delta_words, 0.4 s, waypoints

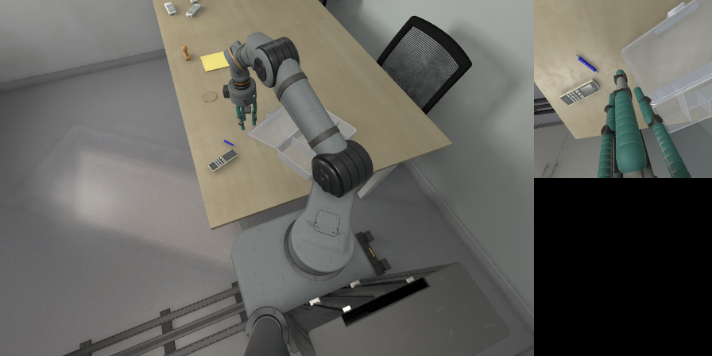R -87 738 663, 1 100 0, 55 -1 83, 45. Base. Camera 875, 0 88 47, 100 0 0

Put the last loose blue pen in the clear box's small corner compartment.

R left 76 down 54 near 4 ccw 2 B500500500
